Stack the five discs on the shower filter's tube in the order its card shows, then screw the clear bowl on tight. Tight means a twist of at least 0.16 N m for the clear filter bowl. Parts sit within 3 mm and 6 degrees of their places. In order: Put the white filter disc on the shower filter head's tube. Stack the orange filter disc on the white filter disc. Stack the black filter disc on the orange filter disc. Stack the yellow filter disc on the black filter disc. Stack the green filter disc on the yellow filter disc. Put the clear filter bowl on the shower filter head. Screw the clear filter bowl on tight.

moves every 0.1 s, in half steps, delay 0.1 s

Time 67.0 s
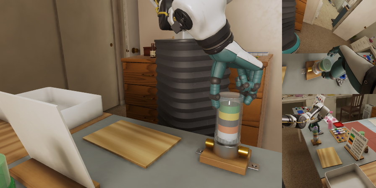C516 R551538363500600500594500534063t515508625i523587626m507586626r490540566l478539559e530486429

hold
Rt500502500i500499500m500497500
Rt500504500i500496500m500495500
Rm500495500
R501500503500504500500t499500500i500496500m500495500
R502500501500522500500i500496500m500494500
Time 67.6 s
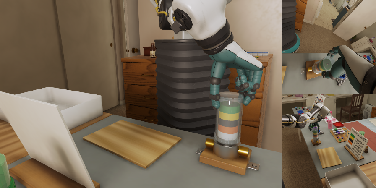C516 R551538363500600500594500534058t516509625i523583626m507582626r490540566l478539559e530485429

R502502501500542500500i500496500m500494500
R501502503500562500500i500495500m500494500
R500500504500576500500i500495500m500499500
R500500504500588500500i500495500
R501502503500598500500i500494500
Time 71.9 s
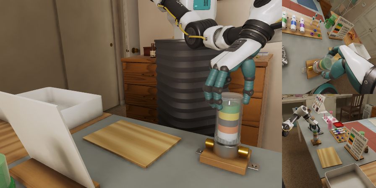C516 R551538363500600500405500467063t516506624i524584625m507585626r490542557l478541552e556502448

R498502504500394500500t500502500i500500501m500499500r500500504
R498500504500392500500r500500503l501498504
R499500502500392500500i501498500r500500502
R500500500497392501500r500500502l501499503
R502500501498392499500r500500502
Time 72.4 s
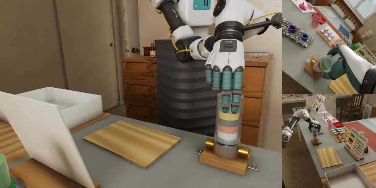C516 R551538363500600501468501405064t515507624i524587626m506587626r490541563l478539558e548517460

R501502503500392500500r500500502
R501502503500392500500
R501500503500390500500
R500500500501392498500
R500500500503390499500
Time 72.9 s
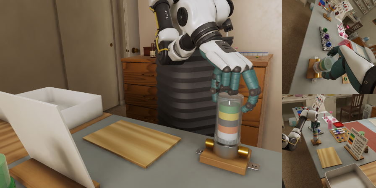C516 R551538363499600499561500420064t515507624i524586625m507587626r490541566l479539559e529517455

R499500502502392501500
R499500502500396500500
R501500503501414498500
R502500501501432498500
R502500501500442500500
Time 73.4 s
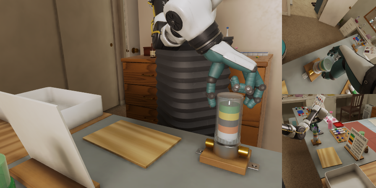C516 R551538363500600499600500500064t515507624i524586625m507587626r490541566l479539559e525500438

R501500503500450500500
R501498503500468500500
hold
hold
Rt500502500i500498500m500499499
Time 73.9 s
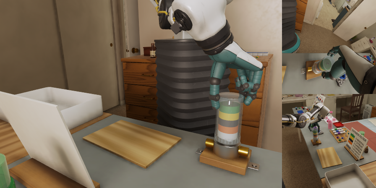C516 R551538363500600500594500535064t515507624i524586625m506587626r490541566l479539559e530485429

Rt500506500i500494500m500495499
Rm500495500
R501500503500502500500t500505500i500494500m500495500
R503500503500506500500t500499500i500495500m500495500
R504502502500522500500t500499500i500495500m500495500
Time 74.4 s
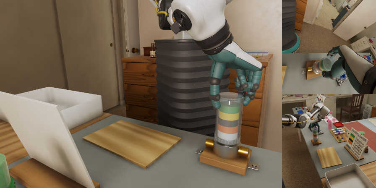C516 R551538363500600500594500534054t515511624i524579625m506581625r490541566l479539559e530485429

R502502501499542502500i500495500m500495500
R501502503499562502500i500496500m500496500
R500500504500576500500t500502500i499500500m500500501
R501502503500588500500t501511500i499497500m500497500r500500499l500500499
R499502502500596500500t501520498i499493499m500492498r500500497l500500498
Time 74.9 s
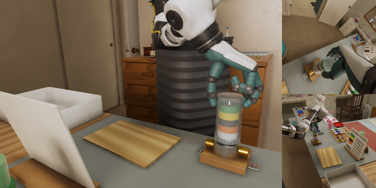C516 R551538363499600500599501485052t515509624i524576625m507577626r490541566l479539559e525502439

R502502501498604499500t502524496i499489498m499488496l501500497
R502502501500608500500t502522497i499488498r500500497
R501500503500608500500t502523496i498486497m499485496r500500497l501501497
R501500503500608500500
R501500503499610502500r500500497l500500498
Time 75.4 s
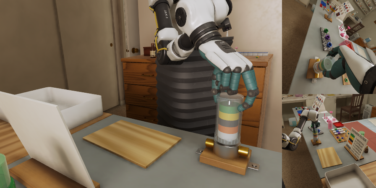C516 R551538362501600500546500411048t514514624i524576625m506578625r490541561l479539555e530517455

R502500505501608503500r500500497l500500498
R502500505501608503500
R502500505501608503500
R504500506501608503500r499501498l500501498
R504500506504610502500
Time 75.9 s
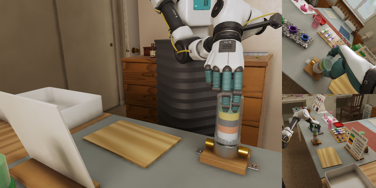C516 R551538362501600500452500412048t515514624i524576625m506578626r491541558l479540553e549516460

R506500507504608502500
R506500507502604501500
R506500507502588501500t499522496r500502499l500501499
R506498507502552501500
hold
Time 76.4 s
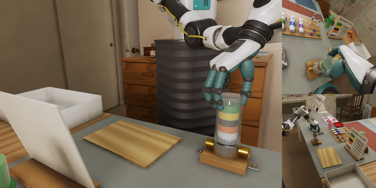C516 R550538362500600499402500480048t516514624i524576625m506578626r490542556l478541551e556501447

hold
R501500503500500500500
hold
hold
hold
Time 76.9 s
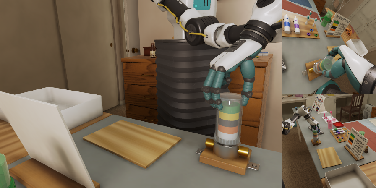C516 R550538362500600498401500483048t515513624i524576625m506577626r490543556l478542550e556499445

hold
R501500503500500500500
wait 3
R506500505502498501500t499514498i499492499m500492498
R509500509504498500500t500502500i500499500m500499500
R509500509504498500500t500498500i500502500m500502500
R508500506502494501500t499496500i500503500m500503500
R506502505500478500500t499492500i499507500m500507500r500499501l500499501
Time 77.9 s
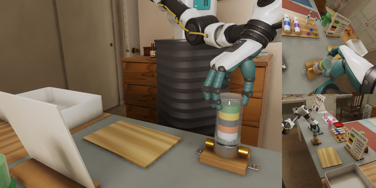C516 R550538362500600500401500483051t516513624i524578625m506579626r490543556l478542550e556498445

R505502504500456500500t500495500i499508500m500507499r500499502l500499503
R503502503500426500500t500498500i500507500r500498506l501498506
R501500503500404500500i500502500m500502500r500499504l500500504
R501500503500396500500m500499500r500499507l500500502
R499500502500392500500l500500502
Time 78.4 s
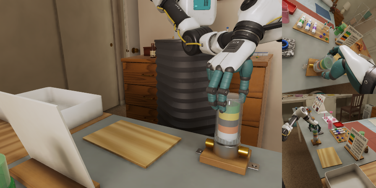C516 R551538363500600501421501438065t515507624i524588625m506587625r490541561l478540555e554509454

R499500502500392500500r500499504
R499502502499392502500
R501502503497392501500r500500501l500500502
R502502501500392500500
R500500500501390498500
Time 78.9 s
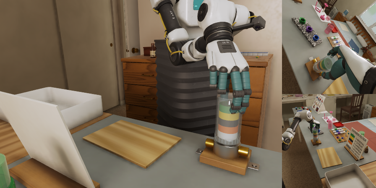C516 R551538363499600500506500400064t515507624i523587625m506586625r490540566l478540557e541519461

R500500500501390498500l501500501
R501500503501392498500
R501500503500392500500
R499500502502394501500l500499501
R500500500503396499500
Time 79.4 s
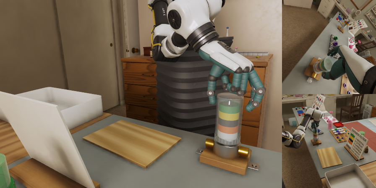C516 R551538363499600499587500450064t515507624i523587625m506586625r490540566l479540559e524512449

R502498501501414498500
R499498502501432498500
R501500503500444500500
R501500503500450500500
R503500503500468500500
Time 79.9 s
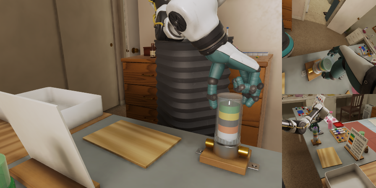C516 R551538363500600500598500520064t515507624i523587625m506586625r490540566l478539560e528492433

R501500503
R499502502499498502500
hold
hold
Rt500505500i500495500m500495500
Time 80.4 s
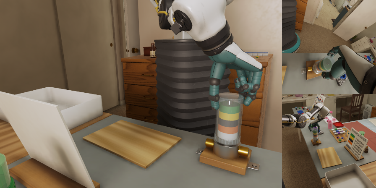C516 R551538363500600500594500534064t515507624i523587625m506586625r490540566l478539560e530485429

hold
R501500503500502500500t500505500m500495500
R501500503500506500500t500499500i500495500m500495500
R502500501500522500500t500499500i500495500m500495500
R502502501500542500500i500495500m500495500
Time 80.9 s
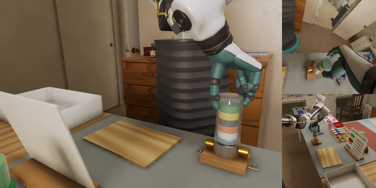C516 R551538363500600500595500531055t515510624i523580626m506579625r490540566l478539560e530486430

R503502503500562500500i500495500m500495500
R500500504500574500500i500495500m501500500
R501500503498586499500t501505500i500498499m500498499l501500499
R499500502500596500500t501515499i499495499m500494498r500500498l501501498
R501502503500606500500t501523497i499490498m499489497r500500497l501500497
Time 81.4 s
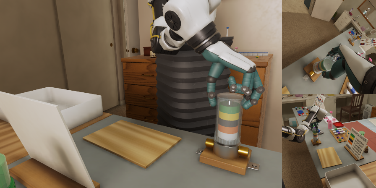C516 R551538363500600500595500468051t515510624i524576625m506577625r490540566l479539560e524506442

R502500501500608500500t502523497i499488498m500488497
R502500501500608500500t502523497i499486498m500486497r500500497l501500497
R501500503499610502500m500485496r500500497
R503500503499608502500l500500498
R503500503501608503500t502522496r500500497l500500498
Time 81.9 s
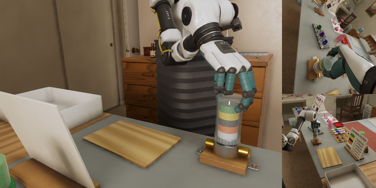C516 R551538362500600500527500404048t514514624i525576626m506578626r490540561l479539555e534519458

R502500505502608501500
R504500506501606503500i498485497r500501497l500501498
R504500506501608503500
R504500506502608501500
R506500507502606501500r499501498l500501498
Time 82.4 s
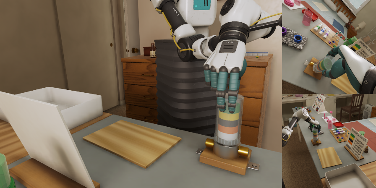C516 R550538362501600500436500423048t515514624i525577626m506578626r490541558l479540553e551514458

R506500505502604501500
R506500507504588502500
R506498507504554502500i497485497r500502499l500501499
hold
hold
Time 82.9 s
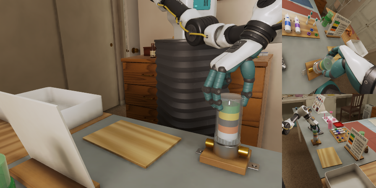C516 R550538362499600499401499483048t516514624i525577626m506578625r490542556l478542551e556499445

R501500503500500500500
hold
hold
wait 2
R501500503500500500500
hold
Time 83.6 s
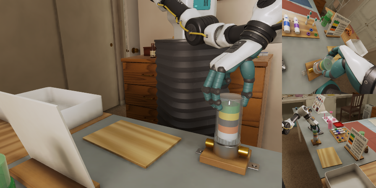C516 R550539362500600499401499483048t516513624i524576625m506577625r490543556l478542551e556498445

Rt499523496i498487497m500487496
hold
R503500503t499514498i499492499m500492498
R508500506502498501500t500502500i500499500m500499500
R510500507503498499500t500498500i500502500m500502500
R510500507503498499500t500496500i500503500m500503500
R508500506502490501500t500492500i500508500m500507500r500499501l500499501
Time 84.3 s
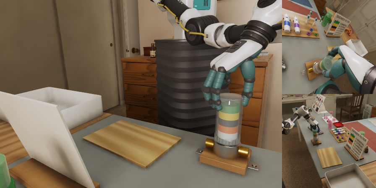C516 R550538362500600500401500483051t516512624i524578626m506579626r490543556l478542551e556498445

R505500504500472500500t500496500i499508500m500508500r500499502l501497503
R503502503500448500500i499507499m500507499r500498506l500499504
R501502503500420500500t499501500i499502500m500502500r500499504l501498504
R501502503500400500500i500499500m500499500r500497504l501499505
R499500502500392500500r500499505l501499504
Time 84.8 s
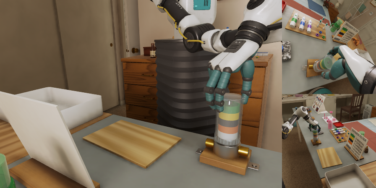C516 R551539363500600501414500449066t516507624i523588625m506588625r490541561l478540554e555507452

R499500502500392500500
R499500502498392499500
R501502503498392499500l500500501
R501500503500392500500r500500501l500500501
R502500501500392500500
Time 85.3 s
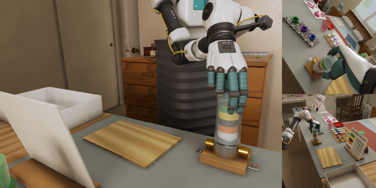C516 R551539363500600500493500400064t515507624i524586625m506587626r490540565l479539559e543518461

R500500500500390500500
R500502500500390500500
R501502503501392498500
R501500503501392498500
R499500502503392499500
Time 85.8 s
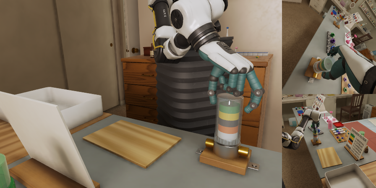C516 R551539363499600499579500438064t515507624i524586625m506587626r490540566l479539559e526514451

R500500500503400499500
R502498501501420498500
R501498503500436500500
R501500503500444500500
R501500503500454500500
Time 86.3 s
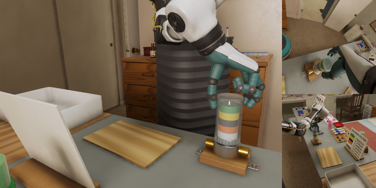C516 R551539363500600500599500513064t515507624i524586625m506586626r490540566l479539559e527495434

R501500503500474500500
hold
hold
hold
Rt500504500i500497500m500496500
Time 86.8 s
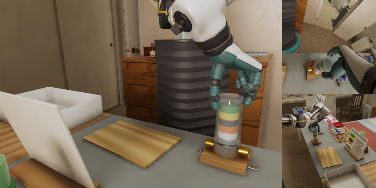C516 R551539363500600500594500534064t515507624i524586625m506586626r490540566l479539559e530485429

Rt500505500i500495500m500495500
Rt500505500m500495500
R502500501499504502500t500499500i500495500m500495500
R502500501499522502500t500499500i500495500m500495500
R501502503500544500500i500495500m500495500
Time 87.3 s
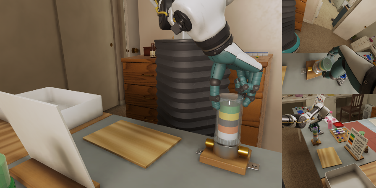C516 R551538362500600500595500531055t515509624i524580625m506580626r490540566l479539559e530485429

R500502504500562500500i500495500m500495500
R501500503498576499500i500498500m500494500
R501500503498586499500t500507500i500497500m500497499r500500499
R501502503500596500500t501517499i499494499m500493498r500500497l501501498
R501502503500604500500t502525497i499489498m500489496
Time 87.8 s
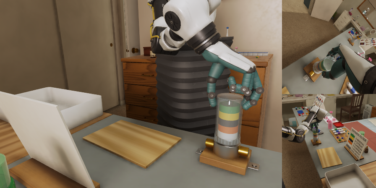C516 R551539363500600500595500469051t515511624i524576626m506577626r490540566l479539559e524506443

R501500503500610500500t502522497m500487496r500500497l501500497
R501500503500608500500t502523496i499487497m499484495r500500497l500500498
R501500503500610500500l500500498
R501500503499610502500t503522496i498486497r500500497l500500498
R503500503501610503500r500500497l501501498
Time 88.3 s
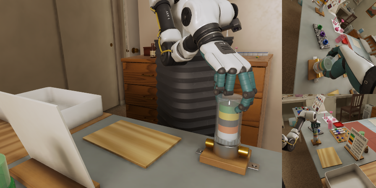C516 R551539362501600500527500404048t514514624i524576625m506578626r490540561l479540555e534519458

R502500505501608503500
R502500505502608501500r500501497l500501498
R504500506502608501500
R506500507501610503500
R506500507501608503500t500521496r499501499l500501498
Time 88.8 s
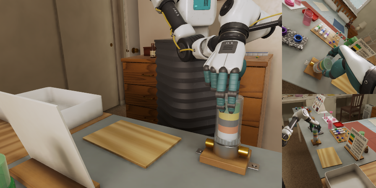C516 R550539362501600500436500423048t516514624i524577625m506577626r490541557l479541552e551514458

R506500507502602501500
R506498507502588501500
R506498507504552502500t499521496r500502499
hold
R507498508503502499500
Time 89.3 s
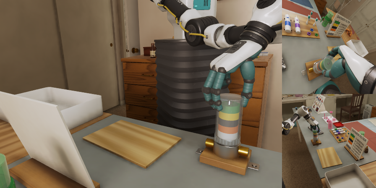C516 R550539362500600499402499483048t516514624i524576625m506577626r490542556l478542551e556499445

hold
R501500503500500500500
hold
hold
Rt498523496i499487498m500486496
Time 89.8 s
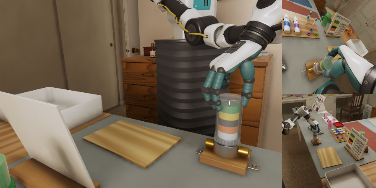C516 R550539362500600499401500483048t516513624i524575625m506576625r490543556l478542551e556499445

hold
R501500503500500500500
hold
hold
hold
R501500503500500500500
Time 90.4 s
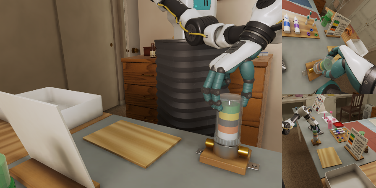C516 R550539362500600498401500483048t515512624i524575625m506576625r490543556l478542551e556499445

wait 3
R506500505502498501500t500517498i499491499m500490498
R509500509504498500500t500505500i500498500m500497500
R509500509t500498500i500501500m500501500
R510500507503494499500t499496500i500502500m500503500
R508500506500476500500t499494499i499505499m500505499
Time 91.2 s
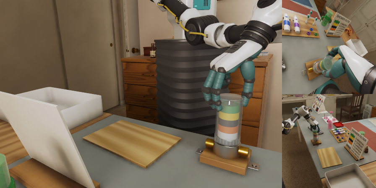C516 R550539362500600500402500483052t516512624i525578626m506579626r490543556l478542551e556498445

R506502505500456500500t500494500i499509499m500508499r500499502l500499501
R505502504500428500500t500498500i499508499m500507499r500498506l500498505
R502502501500404500500m500504500r500498504l500499504
R499502502500394500500i500501500m500499500r500497504l501499506
R499500502500394500500i500498500m500499500r500499505
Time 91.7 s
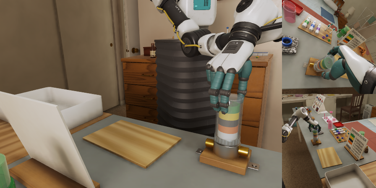C516 R551539363500600501428501431066t515507624i523588625m506588625r490541560l478540555e554509454

R499500502498392499500m500499500l501499504
R499500502498392499500l500500502
R499500502499390502500r500500502l500500501
R502502501500390500500r500500501
R502502501500392500500
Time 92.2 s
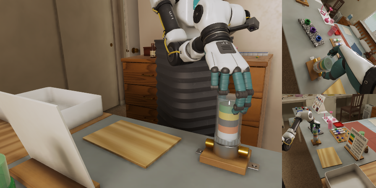C516 R551539363499600500517500401064t515507624i523586625m506586625r490540566l478539559e541519460

R501500503501392498500
R501500503501390498500
R499500502501392498500
R500500500503394499500
R500500500502396501500
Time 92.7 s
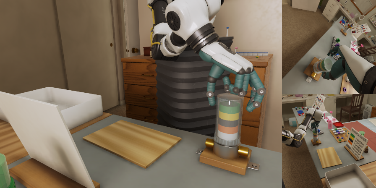C516 R551539363499600499591500458064t515507624i523586625m506586625r490540566l478539559e524512449

R501500503501414498500
R501500503501432498500
R499500502500444500500
R502498501499450502500
R503500503500468500500
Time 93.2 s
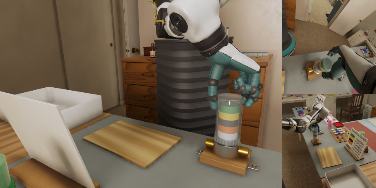C516 R551539363500600500597500525064t515507624i523586625m506586625r490540566l478539559e528492433

R503500503500488500500
hold
hold
hold
Rt500506500i500494500m500495500
hold
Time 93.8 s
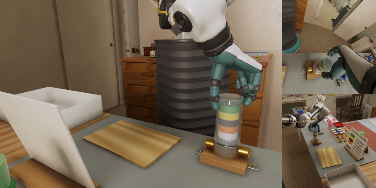C516 R551539363500600500594500534064t515507624i523586625m506586625r490540566l478539559e530485429

Rt500506500i500494500m500495500
R501500503500504500500t501500500i500495500m500495500
R502500501500520500500t500499500i500495500m500495500
R501502503500540500500m500495500
R501502503500558500500i500496500m500495500
